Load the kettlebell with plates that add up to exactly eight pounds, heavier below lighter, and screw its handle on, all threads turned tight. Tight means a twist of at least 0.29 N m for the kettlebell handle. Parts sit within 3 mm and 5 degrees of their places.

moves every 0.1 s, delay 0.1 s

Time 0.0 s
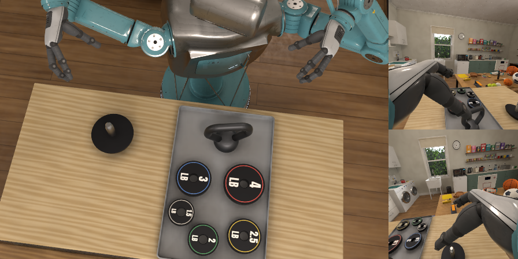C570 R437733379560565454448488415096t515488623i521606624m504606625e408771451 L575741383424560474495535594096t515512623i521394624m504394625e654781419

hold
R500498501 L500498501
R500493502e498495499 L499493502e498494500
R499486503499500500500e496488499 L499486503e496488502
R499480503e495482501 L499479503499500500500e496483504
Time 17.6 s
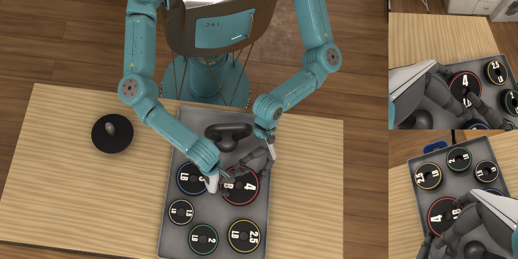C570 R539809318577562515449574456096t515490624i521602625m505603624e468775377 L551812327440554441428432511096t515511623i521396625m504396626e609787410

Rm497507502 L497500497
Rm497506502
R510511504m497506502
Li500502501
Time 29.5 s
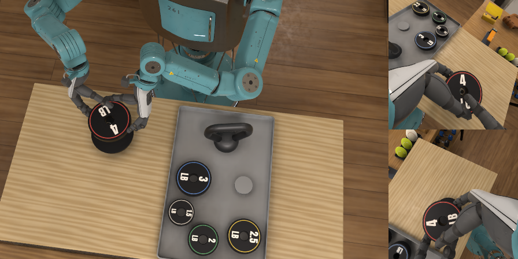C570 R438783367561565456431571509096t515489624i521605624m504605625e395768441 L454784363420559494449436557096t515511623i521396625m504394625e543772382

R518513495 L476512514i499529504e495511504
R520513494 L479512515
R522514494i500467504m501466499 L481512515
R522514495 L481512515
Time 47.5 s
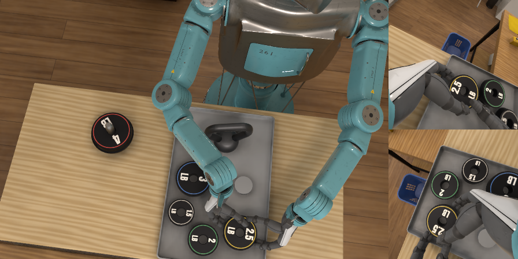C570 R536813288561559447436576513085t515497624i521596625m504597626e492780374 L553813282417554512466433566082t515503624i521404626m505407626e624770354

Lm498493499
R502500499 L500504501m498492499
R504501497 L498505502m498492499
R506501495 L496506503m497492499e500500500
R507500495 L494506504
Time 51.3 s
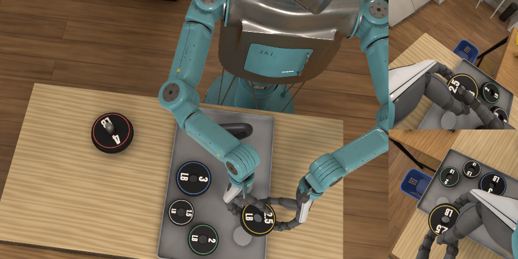C570 R550794295565564458432573505086t515497624i521596625m503599625e498770370 L564795293418557494450435557085t515503624i522404626m503402625e650760353

R548481524498484494500i499489502 L516480538501492505500m503524499
R547481523498484494500 L515480537501492506500
R545482522498485494500m502472498e510492496 L513481534501493506500
R542484520498486494500e507488496 L509484529500495505500i498515501
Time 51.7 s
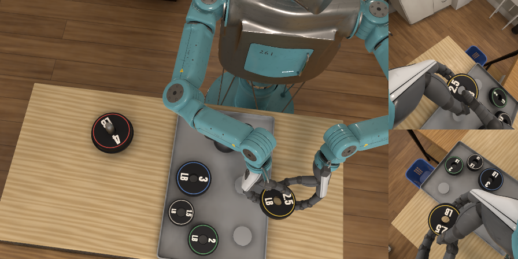C570 R563787305571564470432573493086t515497624i521597625m504599625e501768368 L577788306421557479440435547085t515503624i522404626m503402625e665757357

R536488517499489494500 L503487523500498505500m503525498
R529491512499491494500m502471497 L496489516500500505500
L490492509499502506500m503526498
Rm502470497 Le499499500
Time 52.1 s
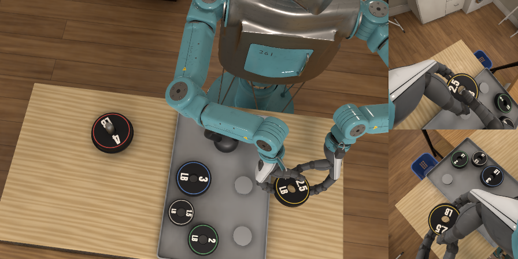C570 R572783311574564479433573485086t515497624i521597626m504599625e503764367 L585784314424558471435435539085t515503624i522403625m504402625e671755360

hold
Ri498489501m501469497 L485495504m503527498
hold
B500499500
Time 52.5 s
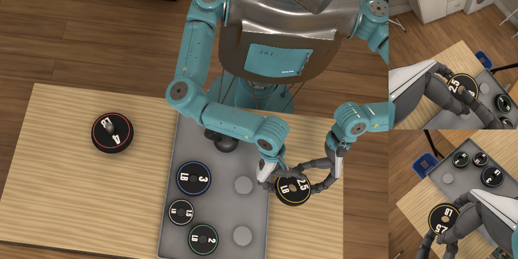C570 R572783312574564479433573484086t515497624i521596626m504599625e503764368 L586784314424557470435434539085t515503624i522403625m504402625e672754360

Rm502468496 Li497516501 B498494494
Lm503528497 B494484482
B489471469
Ri499490501 B484459458
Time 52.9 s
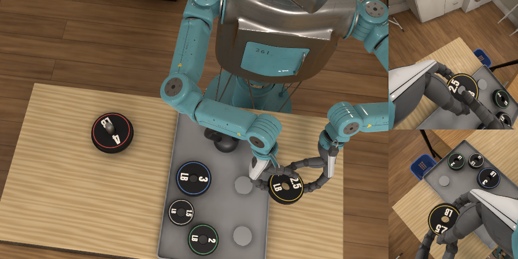C570 R564783314573564477432572487086t515497624i521596625m504598625e498764371 L577784316423557473437434541085t515503624i521404625m504402625e667754359

Rm502468496 Li498515501m503528497 B481451448
Lm503529497 B478446442
Ri499491501 B477443439
Rm501467496 B477443439
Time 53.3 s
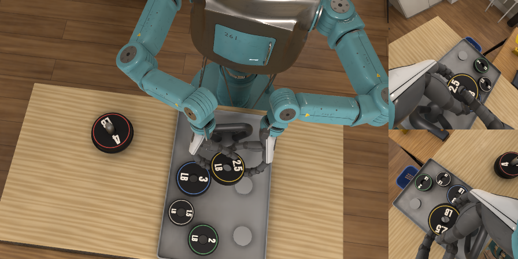C570 R520783330569564465431573498085t515497624i521596625m504598625e467764395 L534784330419558486444434550085t515503624i521404625m504402625e633754358

B478446442
Li497514502 B480452448
Ri498492502 B484460457
Lm503530497 B489471468
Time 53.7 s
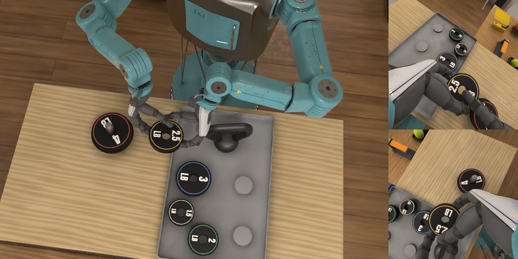C570 R478783356562564454432573509085t515497624i521596625m504598625e436764429 L491784353418558499453434559085t515503624i521403626m504402625e593754364

B493483481
Rm502466495
hold
Ri499492501
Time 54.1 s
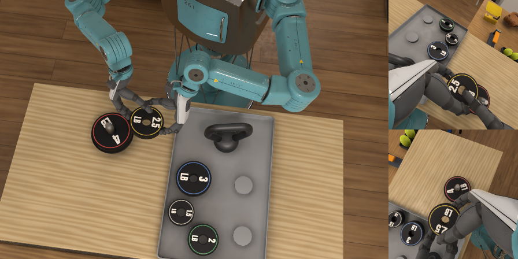C570 R467783364560564451433573512086t515497624i521596626m504598625e427764443 L481784361418558503456435562085t515503624i521403626m504402625e579754368

Li497515501m502531497
hold
hold
hold
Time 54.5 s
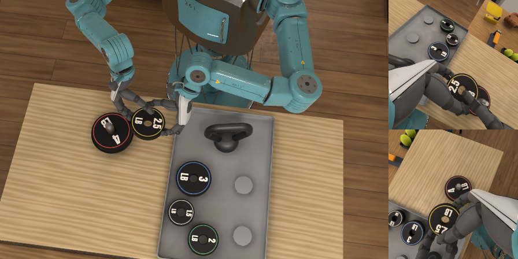C570 R468783363560564451432573512085t515497624i521596626m504598625e427764442 L481784360418558503456435562085t515503624i521404626m503402625e579754367

hold
R507497497 L477495511i498514500
R496498498 L466496513m503531496
R483499500i499493500m502467496 L453497514
R475499500 L446497515i498513501m503532496
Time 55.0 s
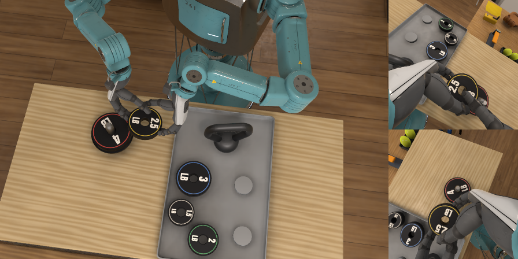C570 R464783364560564451432573512085t515497624i521596626m504598625e425764444 L478784360418558503456435562085t515503624i521404625m504402625e575754367

R471499500 L442496516
R470500500 L442496516i498512502
R476502500i498494501 L447498516e458500511
R484504498 L455502515e468501510
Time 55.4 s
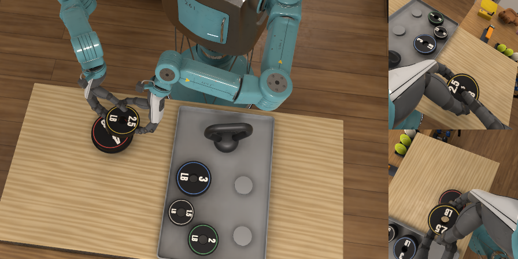C570 R447784366560564452433573512085t515497624i521596625m505598625e418765450 L460785362418558503456435562084t515503624i521404625m504403625e558755369

R496508497 L467506514
R505511495 L477509513
R511514495i498494502m501467496 L483511512i498512501
R514515494 L486512512
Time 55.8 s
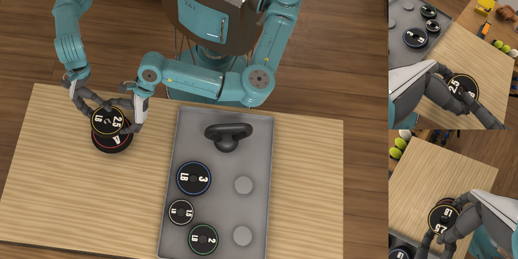C570 R437788367560564452433573512085t515497624i521596625m504598625e415767454 L450790363418558503456435562084t515503624i521404626m504403625e549755372

R516516494 L487513512i498511501
R516516494 L488512512
R516518495 L488515512m503532497
R516520495i499494501 L487517512
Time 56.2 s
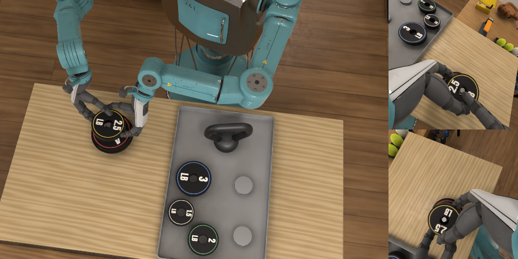C570 R436795367560564452433573512085t515497624i520597626m504597625e415771455 L450797363418558503456435562084t515503624i521404625m504403625e549760372

R516519494i500494501e503511501 L487518512
R516516494 L488514512i497510501
R514508495 L489506512
R512503496 L491500510
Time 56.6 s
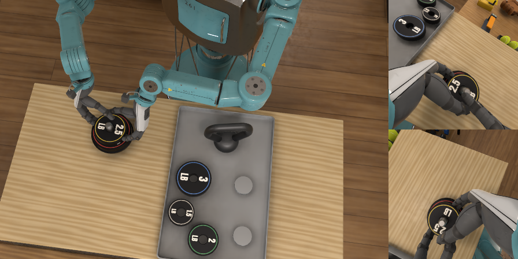C570 R436804367560564452433573512085t515497624i521597626m504596625e415775457 L450805363418557503456435562084t515503624i521404626m506404625e549764372

R506499498m501470497 L497499507i498508501
R499497502i500495500 L503499503m499528496
R495496504m501475497 L507497501i499504500m498525496e515500495
R492496506i500501499m501480496 L510496499i500498500m498519497
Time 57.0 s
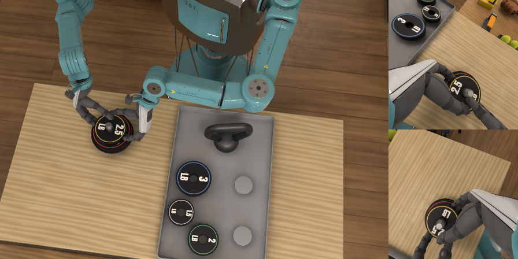C570 R435805368562562452434574511078t515497624i521592626m505588626e414776459 L452806362417556504458434563076t515503624i520411626m507412626e552766371

R492496506i500505500m500486497 L508497499i501492499m499510498
R493495504i500505500m500490497 L506499499i502492499m500502500
R496497503m500499500 Li501494499m499482502
Rm499517502 Lm499477502
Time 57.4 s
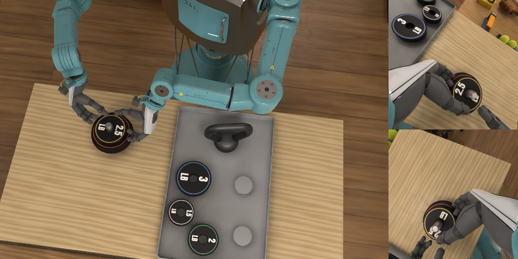C570 R432804370564560451436576508072t515497624i521595626m505572623e412777461 L455805362416554507462432563070t515503624i520406626m506429623e557765370

Rm499521502 Li500499500m499480501
Rm499519501 L500499500m499489500
Rm500511500
hold
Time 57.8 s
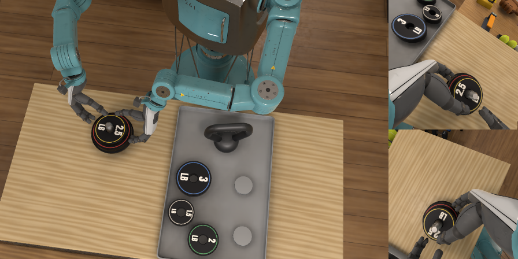C570 R432804370564559451436576508082t515497624i521596626m504592626e412777462 L455805361416553507462432563083t515503624i521403625m504405625e558765370

hold
R500499499 L501498499
hold
hold
